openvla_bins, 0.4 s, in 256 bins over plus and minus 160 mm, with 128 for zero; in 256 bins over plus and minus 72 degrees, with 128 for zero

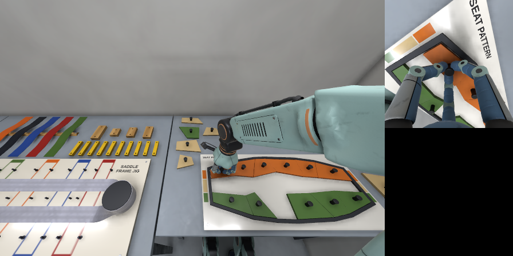R 126 181 558, 2 71 70, 86 -37 35, 9, tips 0 -11 146, 11 6 146, -12 7 146. Base. Head 0 46. Camera 562, 0 -69 -72

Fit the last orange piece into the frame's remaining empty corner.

128 128 131 128 128 128 16 128 122 130 137 134 133 120 132 132 128 128 128 128 128
